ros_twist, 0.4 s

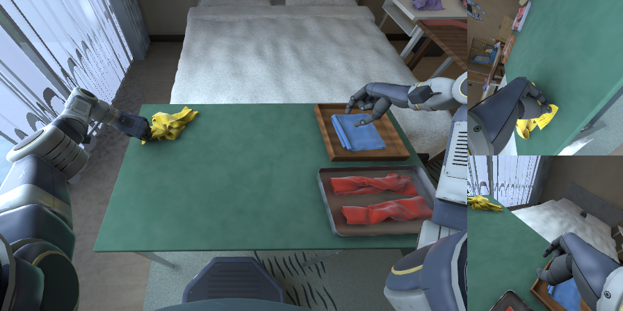R 482 -332 1044, 5 28 -96, 94 31 14, 16, tips 15 25 124, 15 69 126, 7 43 74, -10 40 66, -22 39 59. L 581 345 818, 29 -4 -96, 23 97 3, 0, tips 15 -42 126, 16 -54 126, 6 -43 70, -10 -40 62, -21 -40 56. Base. Head 0 57. Camera 72 0 1461, 56 0 -83, 0 -100 0

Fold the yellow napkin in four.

right_twist: {linear: {x: 0.000, y: 0.000, z: 0.000}, angular: {x: 0.00, y: 0.00, z: 0.00}}
right_gripper: {position: 0.016}
right_thumb: {thumb_x: 0.000, thumb_y: 0.000, thumb_z: 0.000}
right_index: {index_x: 0.000, index_y: 0.000, index_z: 0.000}
right_middle: {middle_x: 0.000, middle_y: 0.000, middle_z: 0.000}
right_ring: {ring_x: 0.000, ring_y: 0.000, ring_z: 0.000}
right_little: {little_x: 0.000, little_y: 0.000, little_z: 0.000}
left_twist: {linear: {x: -0.007, y: -0.015, z: 0.041}, angular: {x: -0.05, y: 0.08, z: 0.03}}
left_gripper: {position: 0.000}
left_thumb: {thumb_x: 0.000, thumb_y: 0.000, thumb_z: 0.000}
left_index: {index_x: 0.000, index_y: 0.000, index_z: 0.000}
left_middle: {middle_x: 0.000, middle_y: 0.000, middle_z: -0.009}
left_ring: {ring_x: 0.000, ring_y: -0.001, ring_z: -0.008}
left_little: {little_x: -0.001, little_y: -0.003, little_z: -0.006}
cmd_vel: {linear: {x: 0.000, y: 0.000}, angular: {z: 0.000}}
head: {pan: 0.00, tilt: 0.00}
